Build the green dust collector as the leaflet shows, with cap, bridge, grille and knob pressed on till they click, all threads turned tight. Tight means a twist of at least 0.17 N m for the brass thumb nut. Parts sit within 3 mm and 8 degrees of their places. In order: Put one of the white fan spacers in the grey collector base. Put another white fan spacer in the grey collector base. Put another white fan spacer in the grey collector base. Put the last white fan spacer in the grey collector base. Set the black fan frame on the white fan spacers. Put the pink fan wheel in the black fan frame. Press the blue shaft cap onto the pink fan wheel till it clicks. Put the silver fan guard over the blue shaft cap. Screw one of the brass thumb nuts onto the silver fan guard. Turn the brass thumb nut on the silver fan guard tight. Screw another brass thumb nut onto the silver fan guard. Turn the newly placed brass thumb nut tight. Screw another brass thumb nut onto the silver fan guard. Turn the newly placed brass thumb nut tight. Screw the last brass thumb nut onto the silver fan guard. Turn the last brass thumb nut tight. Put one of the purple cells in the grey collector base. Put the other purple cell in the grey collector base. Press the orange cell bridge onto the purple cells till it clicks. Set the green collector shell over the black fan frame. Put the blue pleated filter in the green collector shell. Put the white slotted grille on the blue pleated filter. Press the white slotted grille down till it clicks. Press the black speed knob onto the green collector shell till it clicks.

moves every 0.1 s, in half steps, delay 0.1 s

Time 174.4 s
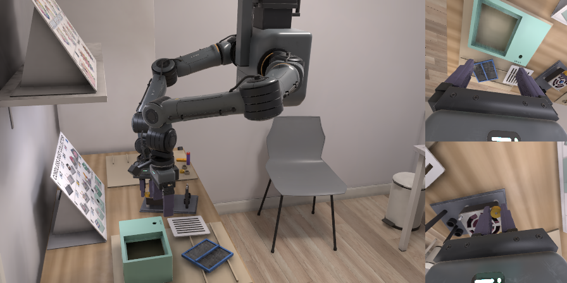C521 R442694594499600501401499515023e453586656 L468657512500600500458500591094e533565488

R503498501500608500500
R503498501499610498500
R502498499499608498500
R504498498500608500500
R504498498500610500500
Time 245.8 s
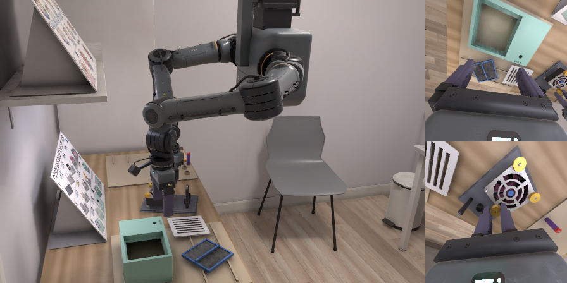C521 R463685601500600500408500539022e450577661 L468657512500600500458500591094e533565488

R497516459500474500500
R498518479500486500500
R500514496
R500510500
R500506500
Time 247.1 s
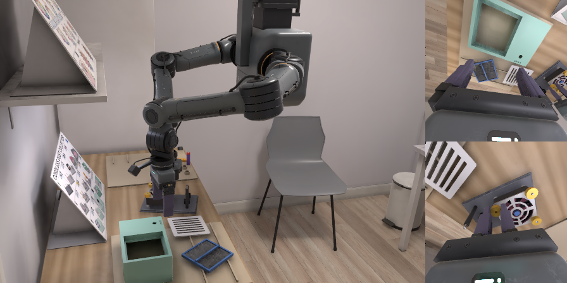C521 R463689594500600500403500525022e452579655 L468657512500600500458500591094e533565488

R500508500
R498506501
R500506500
R500504500
R500502500
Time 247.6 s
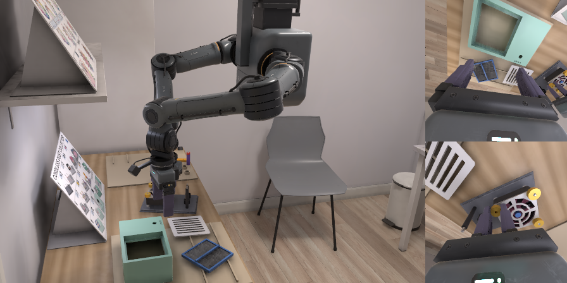C521 R463691594500600500403500525022e453581655 L468657512500600500458500591094e533565488

hold
hold
R500506500
R500512500
R500510500
R500506500499500498500
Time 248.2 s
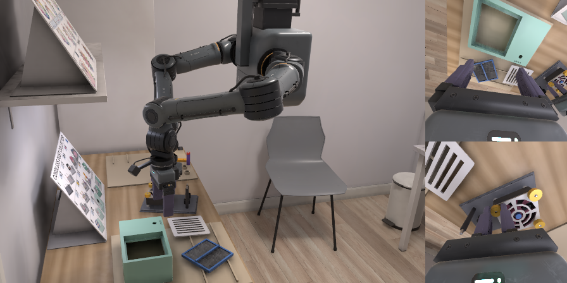C521 R463693594500600500403500525022e453582654 L468657512500600500458500591094e533565488

hold
R500506500500500500500
hold
hold
R500500500
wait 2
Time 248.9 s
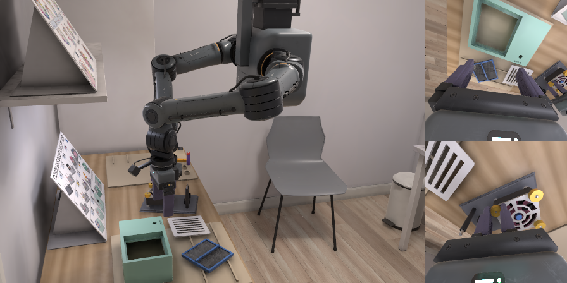C521 R463693594500600500403500524022e453582655 L468657512500600500459500591094e533565488

hold
R500502500500546500505
R500504500500592500500
R500504500500608500500
R500504500500612500500
R500504500500612500500
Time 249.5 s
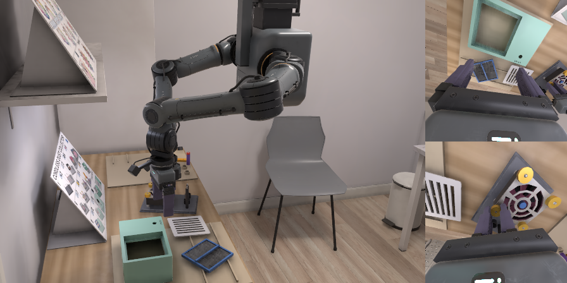C521 R463693594500600500438500578022e453588658 L468657512500600500459500591094e533565488

R500504500500610500500
R499504503500610500500
R499504503500612500500e508528507
R499504503502610499500e504510503
R499504503500610500500e501500497
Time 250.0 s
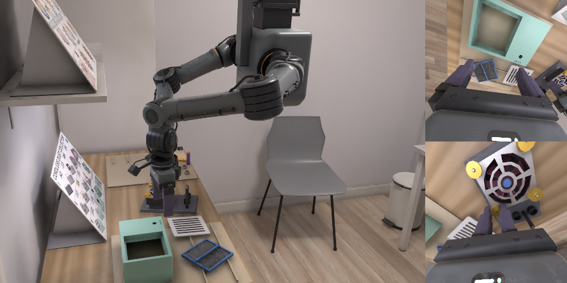C521 R463693594500600500546500589022e455597662 L468657512500600500458500591094e533565488

R499504503500610500500e501502497
R499504503502612499500e501500497
R499504503500612500500e500502500
R499504503500610500500e500502500
R500504504500610500500e501502497
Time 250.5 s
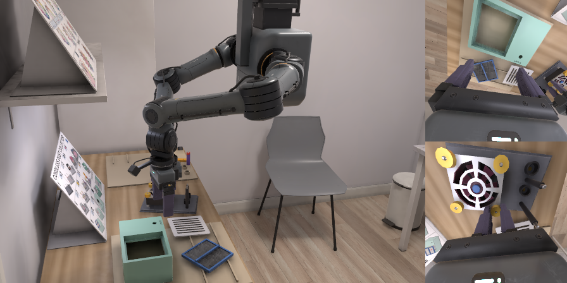C521 R463693594500600500600500505022e455597661 L468657512500600500459500591094e533565488

R500504504502610499500e503504501
R502504504502610499500e502502499
R502504504500606500510e502506499
R502504504500582500508
R502504504502554499500
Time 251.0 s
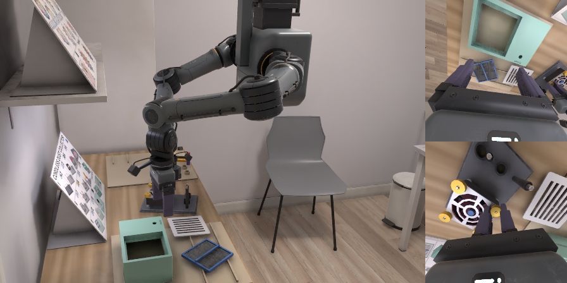C521 R463693594500600500566500425022e455597661 L468657512500600500459500591094e533565488

R502504504502528499500
hold
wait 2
R500500500
hold
hold
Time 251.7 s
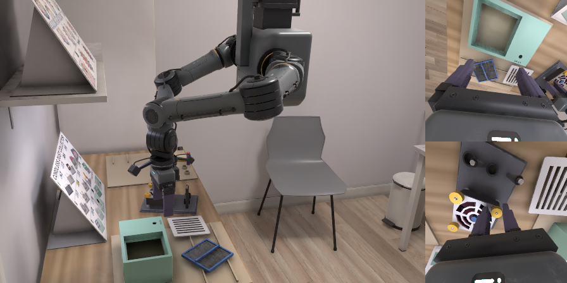C521 R463694594500600501552501414030e456600662 L468657512500600500459500591094e533565488

R500500500500454500500
R499500498500406500500
R499500498500392500500e490466489
R500500500499392498500
R500500500499390498500
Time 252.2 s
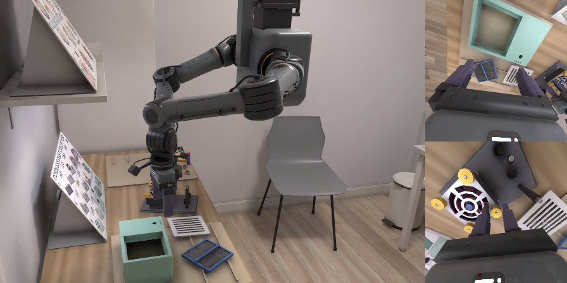C521 R463694594500600500597500474030e454593660 L468657512500600500458500591094e533565488

R502500499500390500500e494462483
R502498499500390500500
R500498500500392500500
R500500500500392500500
R500500500500390500500e501462479
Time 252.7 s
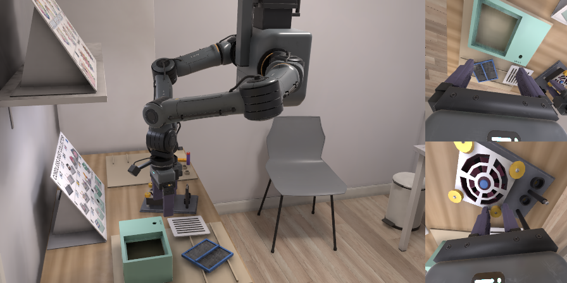C521 R463694594500600500578500563030e453586656 L468657512500600500458500591094e533565488

R499500498499390498500
R497500499499392498500e501476488
R498500501500392500500e500492496
R503500501500390500500e500502500
R502500499500390500500e500502504
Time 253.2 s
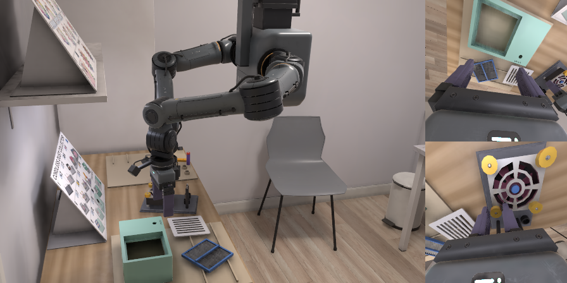C521 R463694594500600500485500599030e453579652 L468658512500600500459500591094e533565488

R500500500500392500500e501500497
R498500501500392500500e499500503
R500500500500390500500e500502500
R500500500500390500500e501498497
R500500500499390498500e499498503
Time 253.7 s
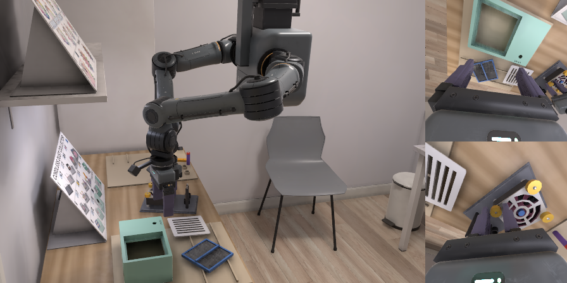C521 R463694594500600501407500536030e454579652 L468657512500600500459500591094e533565488

R500500500499392498500e499502503
R500500500500392500500e501502497
R500500500500390500500e501498497
R500500500500390500500e500498500
R498500501500390500500e499500503
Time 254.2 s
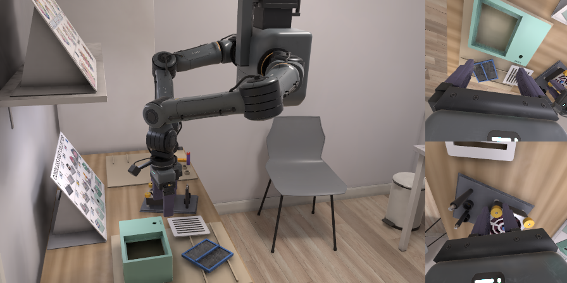C521 R463694594500600501422501438030e454579652 L468657512500600500458500591094e533565488

R500500500500390500500
R500500500500392500500
R500498500500398500489
R500500500499434498500
R500500500500472500500
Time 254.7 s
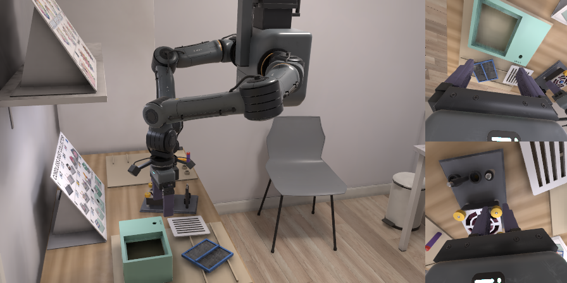C521 R463694594500600500508500400030e455573648 L468657512500600500458500591094e533565488

hold
hold
R500500500500500500493
hold
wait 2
R500500500500548500500
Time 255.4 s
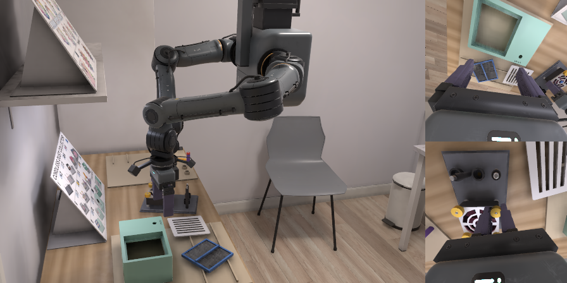C521 R463694594500600500515500401023e455572647 L468657512500600500459500591094e533565488

R500500500500594500500
R500500500500608500500
R500500500500608500500
R500500500500608500500
R500500500500610500500
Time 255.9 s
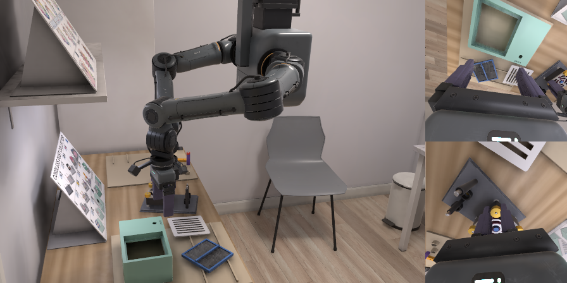C521 R463694594500600501434500425023e454580652 L468657512500600500458500591094e533565488

R500500500500610500500
R501500502500610500500
R501500502500608500500
R501500502500608500500
R500500500500610500500
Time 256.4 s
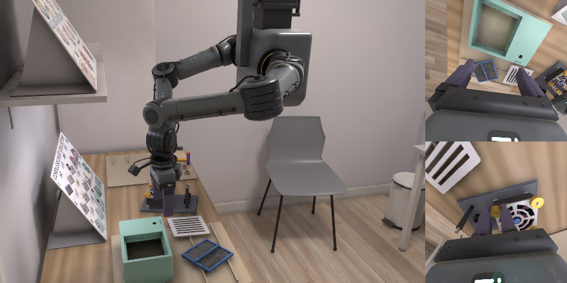C521 R463694594500600501404500529023e454592659 L468657512500600500458500591094e533565488

R500500500500610500500
R501500502500610500500e505522511
R501500502500608500500e504512507
R501500502500608500500e500502504
R500500500500610500500e499500503
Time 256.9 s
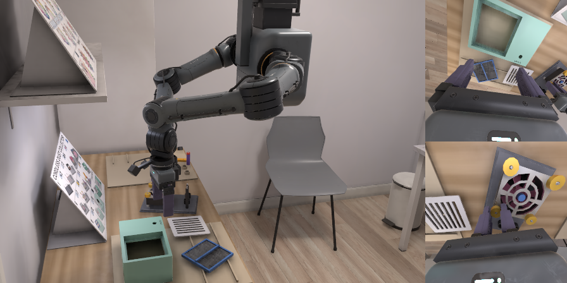C521 R463694594500600500477500597023e455597661 L468657512500600500459500591094e533565488

R500498500500610500500e500500500
R500498500500610500500e498496501
R500498500500610500500e501504502
R500498500500608500500e500500500
R500498500500608500500e500500500
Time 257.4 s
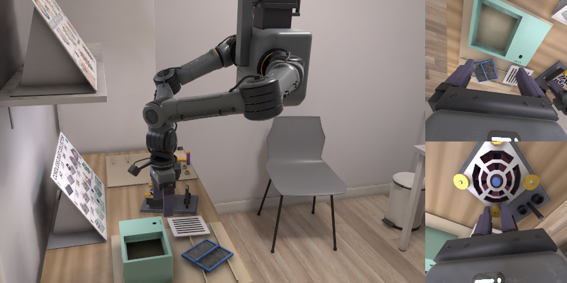C521 R463694594500600500566500575023e455598662 L468657512500600500459500591094e533565488

R500498500500610500500e500500500
R500498500500610500500e499498498
R500498500500610500500e498496496
R500498500500610500500e498496496
R500498500500610500500e499496498
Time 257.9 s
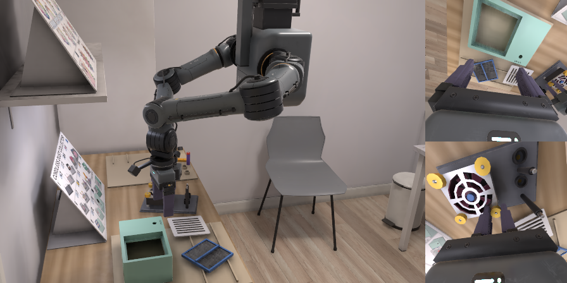C521 R463694594500600500596500471023e455597661 L468657512500600500459500591094e533565488

R500498500500610500500e502502499
R500498500500602500510
R500498500500566500507
R500498500500526500500
R500498500500508500500
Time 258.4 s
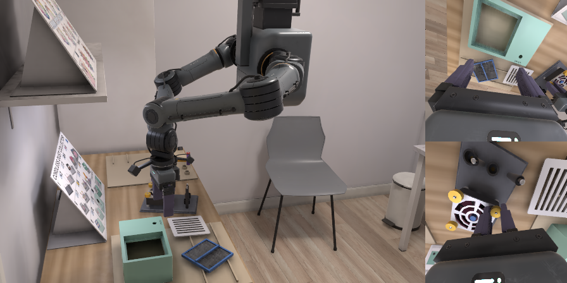C521 R463694594500600500553500415023e456600662 L468657512500600500458500591094e533565488

hold
hold
hold
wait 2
R500500500500452500500
R500500500500406500500e491470487
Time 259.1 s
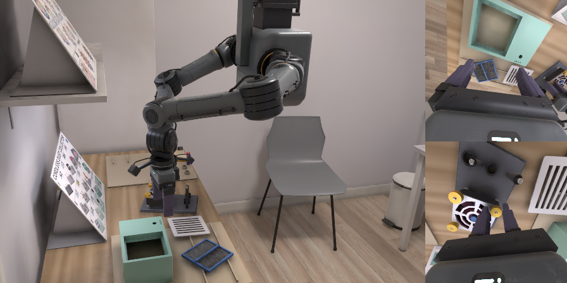C521 R463694594500600500552500414030e456600662 L468657512500600500459500591094e533565488

R500500500500392500500
R498500501500392500500
R500500500500390500500
R502498499500390500500e494460479
R500498500500392500500
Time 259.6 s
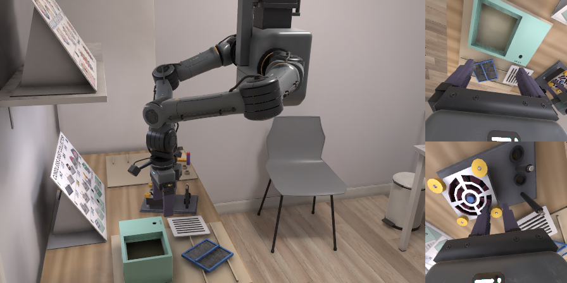C521 R463694594500600500600500495030e454592659 L468657512500600500459500591094e533565488

R498500501500392500500
R500500500500390500500
R502500499500390500500e501462479
R500500500500392500500
R498500501500392500500e502480486
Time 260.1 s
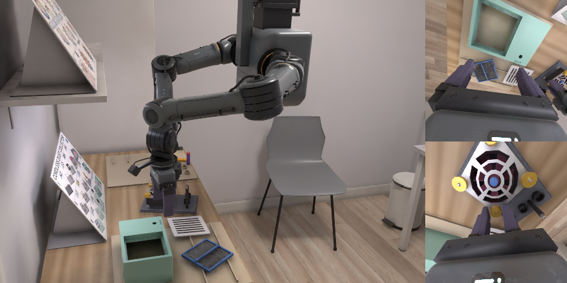C521 R463694594500600500554500584030e453581654 L468657512500600500458500591094e533565488

R500500500500390500500e500498500
R503498501500390500500e499504503
R500498500500392500500e499498503
R500500500500390500500e500498500
R500500500500390500500e500500500
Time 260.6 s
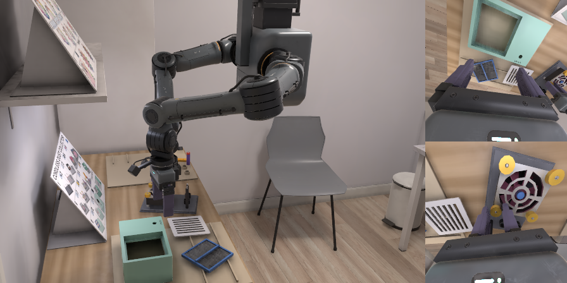C521 R463694594500600500446500584030e453579652 L468657512500600500459500591094e533565488

R500500500500390500500e500502500
R500500500500392500500e500498500
R500500500500392500500e501498497
R500500500500390500500e500500500
R500500500500390500500e500502500
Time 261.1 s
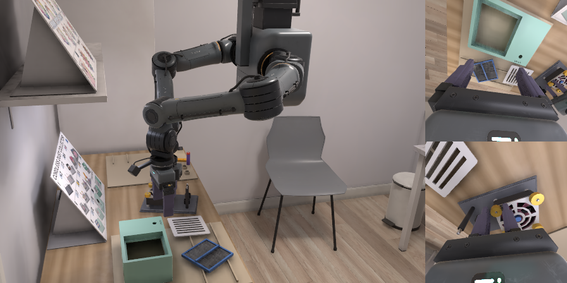C521 R463694594500600500400500506030e453579652 L468657512500600500458500591094e533565488

R500500500500390500500e500500500
R500500500500392500500e500498500
R500500500502392499500e502500495
R500500500502390499500
R499500498499390498500
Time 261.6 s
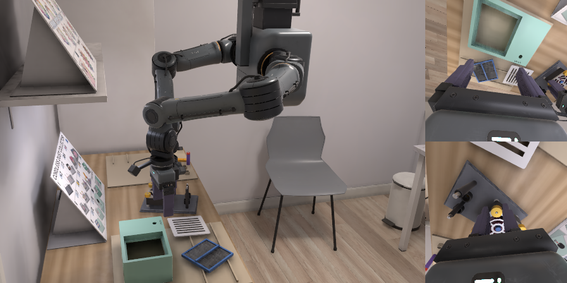C521 R463694594500600501445501417030e454579652 L468657512500600500459500591094e533565488

R498500501499398498489
R500500500500434500500
R500500500500472500500
R500500500
hold
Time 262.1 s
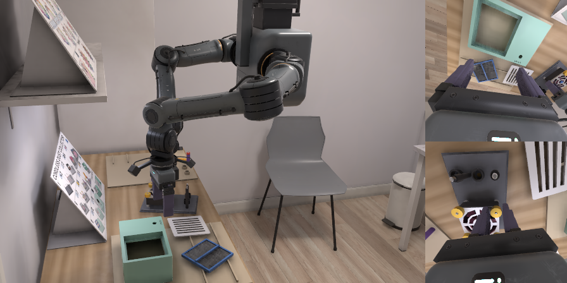C521 R463694594500600501514501401030e455572647 L468657512500600500458500591094e533565488

hold
R500498500500500500493
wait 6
R500498500500548500500
R500498500500594500500
R500498500500608500500
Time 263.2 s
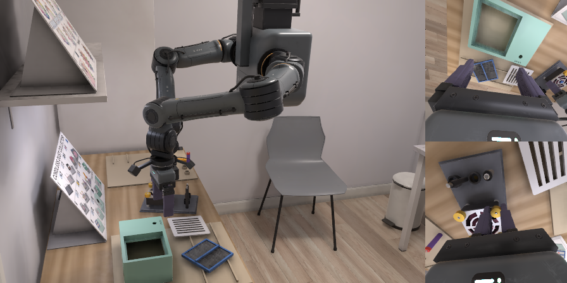C521 R463694594500600500490501401023e455574648 L468657512500600500458500591094e533565488

R500498500500608500500
R500498500500610500500
R500498500500610500500
R501496502500608500500
R501496502500608500500
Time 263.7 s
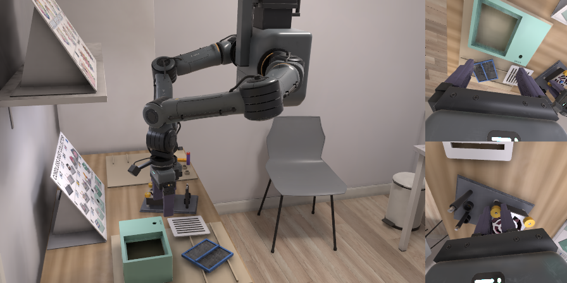C521 R463694594500600500405500468023e453586656 L468657512500600500458500591094e533565488

R501498502500610500500
R501498502500610500500
R501496502502608499500
R501496502502608499500
R501498502500610500500e506524508
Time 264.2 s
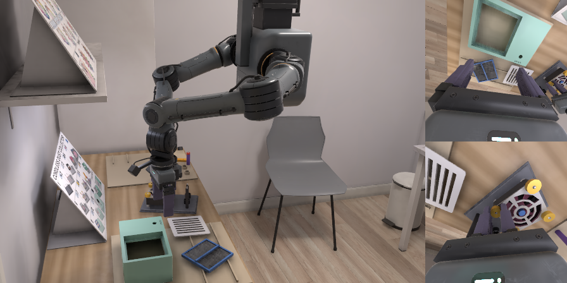C521 R463694594500600500418500557023e454594660 L468657512500600500458500591094e533565488

R501496502500610500500e503512505
R501496502500608500500e499498498
R501496502500610500500e499498498
R501496502500610500500e500500500
R501496502500608500500e499498498
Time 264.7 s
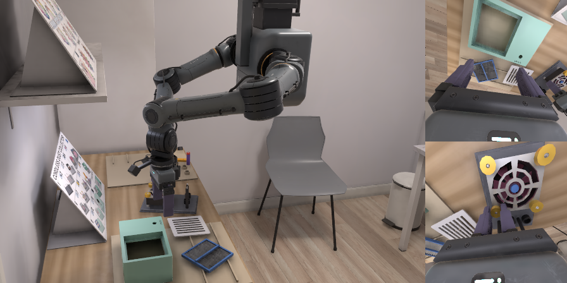C521 R463694594500600500509500600023e455597661 L468657512500600500458500591094e533565488

R502496499500608500500e500500500
R502496499500610500500e499496498
R500496500500610500500e499498498
R500496500500608500500e500498500
R500496500500610500500e499496498
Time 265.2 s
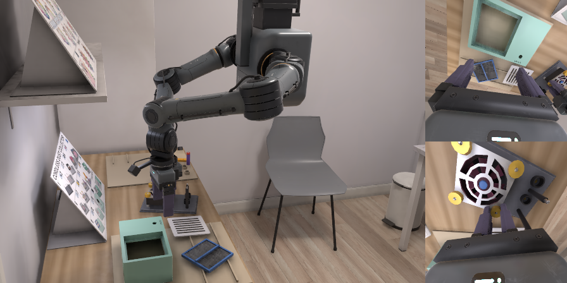C521 R463694594500600500591500542023e455597661 L468657512500600500459500591094e533565488

R500496500500610500500e499496498
R500496500500610500500e499496498
R500496500500610500500e498494496
R500496500500610500500e500502500
R500496500500602500510
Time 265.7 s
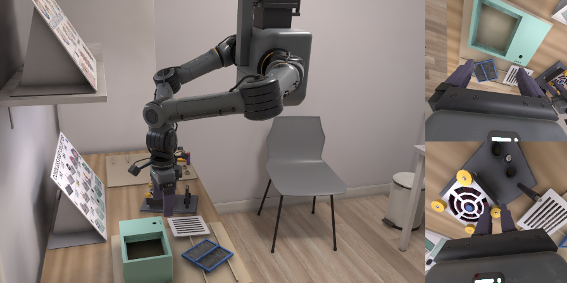C521 R463694594500600500582500443023e455597661 L468658512500600500459500591094e533565488

R500496500500566500508
R500496500500528500500
hold
hold
hold
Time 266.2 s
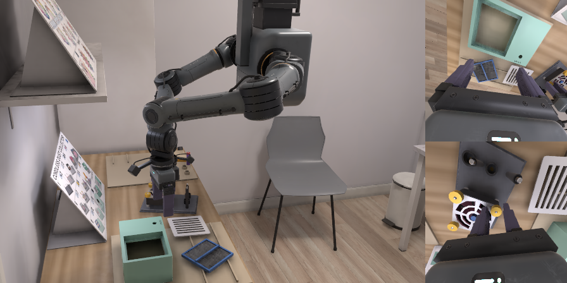C521 R463693594500600500552500414031e456600662 L468657512500600500458500591094e533565488

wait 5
R500502500
hold
hold
hold
R500500500500454500500e495482494
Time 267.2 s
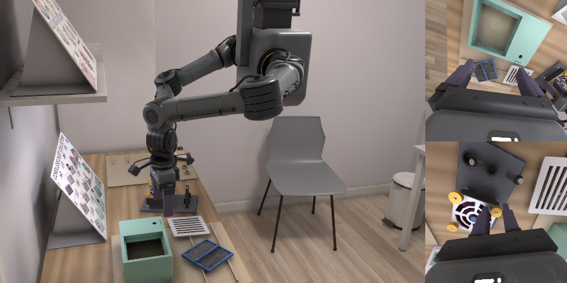C521 R463694594500600500552500415031e456600662 L468657512500600500459500591094e533565488

R500500500500408500500
R497498499500392500500
R500500500500390500500e491466487
R500500500500390500500
R500498500500390500500
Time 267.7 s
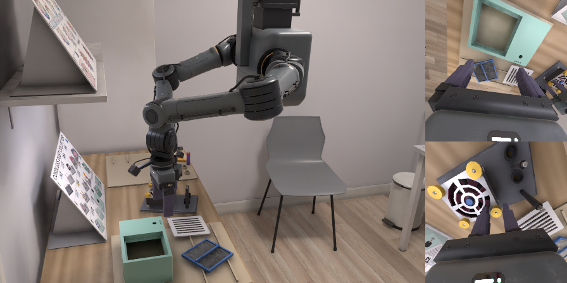C521 R463694594500600500600500495031e454591659 L468658512500600500459500591094e533565488

R500498500500392500500e495462482
R500500500500392500500
R500500500500390500500
R500500500500390500500
R500500500500390500500
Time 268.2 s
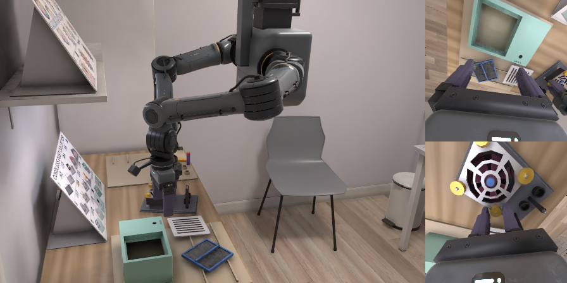C521 R463694594500600500563500578031e453583655 L468657512500600500458500591094e533565488

R500500500500392500500e502476486
R500498500502392499500e501492497
R500498500502390499500e501502502
R500500500500390500500e500498500
R500502500500390500500e501496497
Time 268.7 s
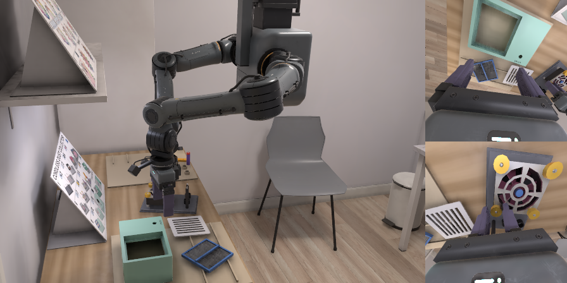C521 R463693594500600500464500593031e454579652 L468657512500600500458500591094e533565488

R500500500499390498500e499500503
R500498500499392498500e498500505
R498500501500392500500e500498500
R500500500500390500500e501498497
R500500500500390500500e500500500
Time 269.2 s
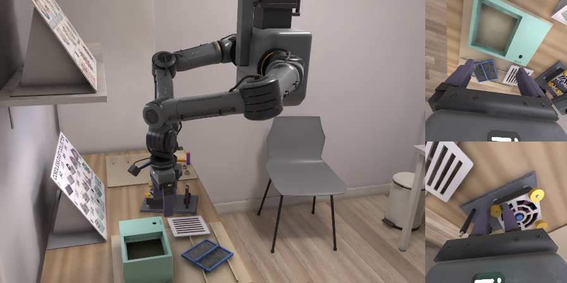C521 R463694594500600500401500516031e454579652 L468657512500600500459500591094e533565488

R500500500500390500500e500502500
R500500500500392500500e500498500
R500500500500392500500e500496500
R500500500499390498500e500500500
R500500500499390498500
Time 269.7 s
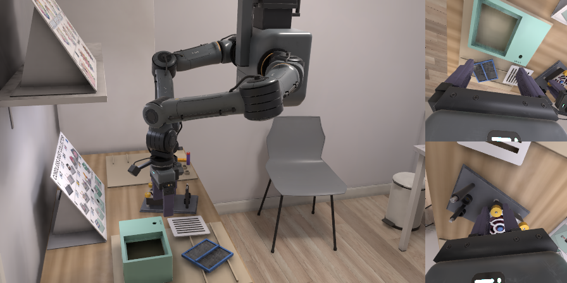C521 R463694594500600500445501417031e454578651 L468657512500600500458500591094e533565488

R500500500500390500500
R500500500500398500488
R500500500500434500500e504484487
R500500500500474500500
R500500500500494500500
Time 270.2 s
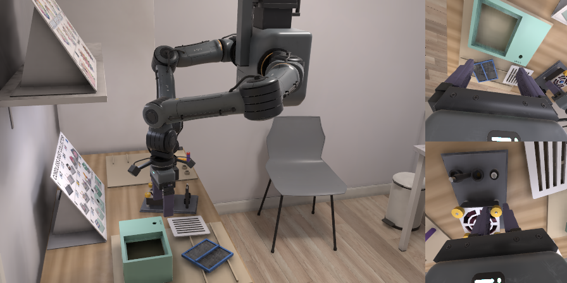C521 R463694594500600500513500401031e455572647 L468657512500600500459500591094e533565488

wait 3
R500500500500500500494
hold
hold
R500500500500546500500
R500500500500592500500
R500500500500608500500
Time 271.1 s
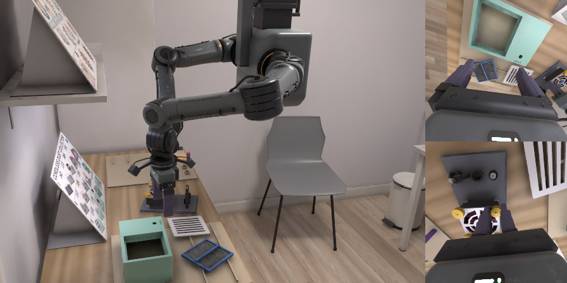C521 R463694594500600500501500400023e455574648 L468657512500600500458500591094e533565488

R500500500500610500500
R500500500500610500500
R500500500500608500500
R500500500500610500500
R501500502500610500500
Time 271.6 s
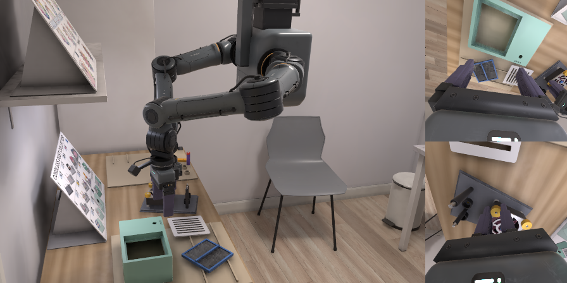C521 R463694594500600500414500449022e453584655 L468657512500600500458500591094e533565488

R501500502500608500500
R501500502500610500500
R501500502500610500500
R501500502500608500500
R501500502500608500500e507526510
